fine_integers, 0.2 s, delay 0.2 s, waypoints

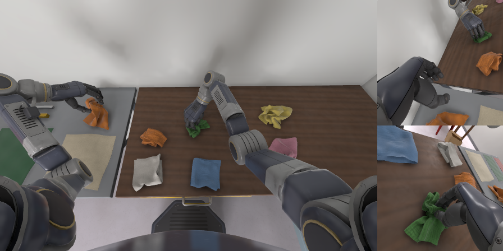R 509 -32 834, 2 -2 -100, -66 75 -3, 2, tips 15 41 123, 22 57 126, 4 58 125, -13 51 122, -28 52 109. L 495 372 1002, 15 -19 -97, -61 75 -25, 40, tips 15 -19 125, 21 -74 126, 4 -75 125, -12 -75 122, -28 -77 109. Base. Head 0 57. Camera 104 2 1471, 54 0 -84, 0 -100 0
50939,-3175,83394,-10999,29340,-464,203,1492,4094,12347,2161,5747,12645,447,5847,12492,-1286,5114,12199,-2781,5238,10945,49526,37201,100186,-10127,28698,-3606,3971,1520,-1947,12478,2061,-7377,12583,377,-7459,12543,-1218,-7534,12185,-2790,-7708,10931,0,0,0,-9,10012

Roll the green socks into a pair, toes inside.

50845,-3152,84403,-10784,28789,-2464,0,2026,7660,10210,1919,3191,11448,487,4751,12013,-1284,5049,12194,-2734,5249,10940,49533,37210,100159,-10127,28697,-3602,3934,1532,-1948,12483,2063,-7402,12587,376,-7394,12575,-1221,-7608,12179,-2783,-7760,10932,-84,4,0,-11,10010
